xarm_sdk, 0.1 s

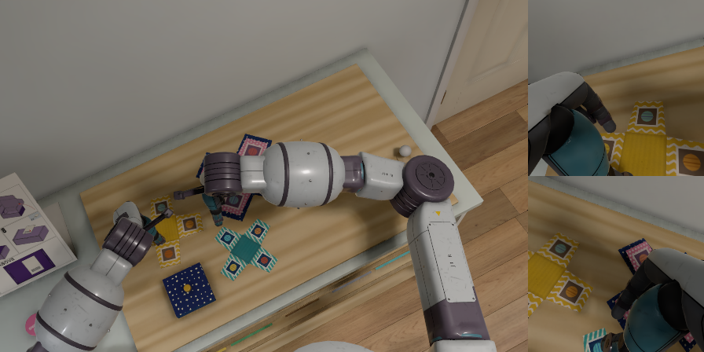R 703 140 106, -36 14 -92, 93 -3 -37, 11, tips 22 36 154, 23 81 155, 9 54 93. L 730 318 68, 1 -19 -98, -88 -47 8, 38, tips 21 -18 153, 21 -99 155, 8 -55 93. Base. Camera 152 64 1342, 44 -5 -90, -28 -96 -9
right.set_servo_cartesian([703.1, 139.9, 105.7, -158.4, -6.8, 85.5])
right.set_gripper_position(82)
right.move_thumb(21.7, 35.6, 153.6)
right.move_index(23.0, 80.6, 155.3)
right.move_middle(8.6, 54.3, 92.6)
left.set_servo_cartesian([729.9, 318.5, 67.9, 175.2, -10.0, -61.2])
left.set_gripper_position(274)
left.move_thumb(21.5, -18.3, 153.1)
left.move_index(21.4, -99.5, 154.5)
left.move_middle(8.4, -54.6, 93.0)
base.move(0.0, 0.0, 0.0)

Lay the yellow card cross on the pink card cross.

right.set_servo_cartesian([703.5, 146.0, 102.7, -158.4, -6.8, 85.4])
right.set_gripper_position(84)
right.move_thumb(21.8, 35.6, 153.6)
right.move_index(22.9, 80.4, 155.3)
right.move_middle(8.5, 54.3, 93.1)
left.set_servo_cartesian([728.6, 338.9, 81.9, 171.3, -8.3, -68.6])
left.set_gripper_position(180)
left.move_thumb(21.5, -27.3, 153.1)
left.move_index(22.4, -88.5, 154.5)
left.move_middle(8.5, -54.6, 93.1)
base.move(-0.1, 0.0, 0.0)
